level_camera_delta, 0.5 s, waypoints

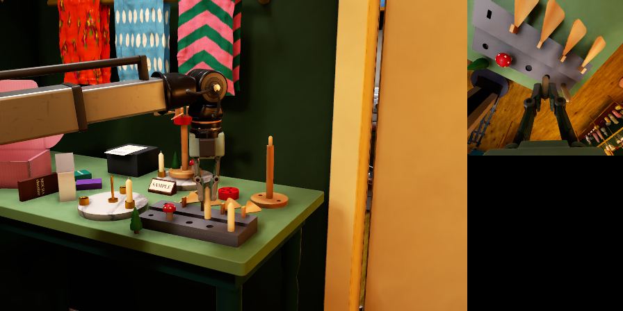R -56 324 996, 0 100 0, 100 0 9, 13. Base. Camera 426, 0 24 97, 100 0 0

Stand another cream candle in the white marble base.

R356473651499465500495 B500500500
